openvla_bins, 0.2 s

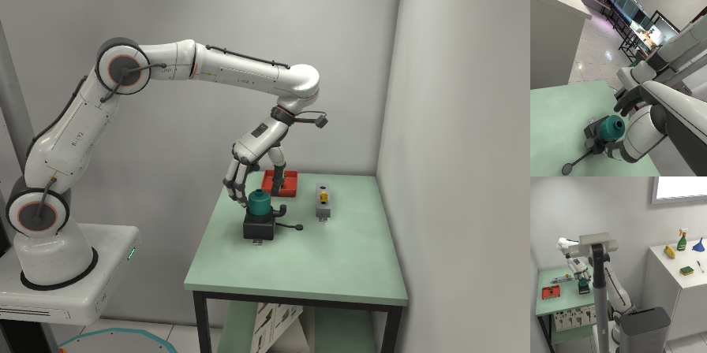R -15 44 1038, 2 88 47, -89 23 -40, 74, tips 17 19 177, 35 114 178, 9 115 178, -14 59 84, -31 57 77. Camera 1465, -1 -88 -47

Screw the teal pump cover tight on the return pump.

127 116 122 128 112 120 184 129 123 129 128 134 128 128 134 129 128 127 133 127 129 128
